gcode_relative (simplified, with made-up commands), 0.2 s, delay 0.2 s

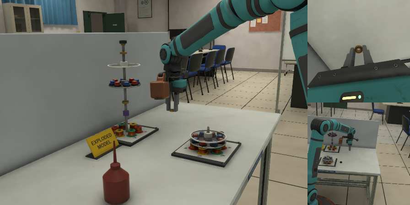R 708 -306 58, 1 0 -100, -100 -2 -1, 24. Camera 152 695 358, 53 -82 -23, -84 -54 -2

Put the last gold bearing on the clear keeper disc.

G91 G1 X-40.7 Y24.6 Z9.0 A0.0 B0.0 C0.0 S17.7
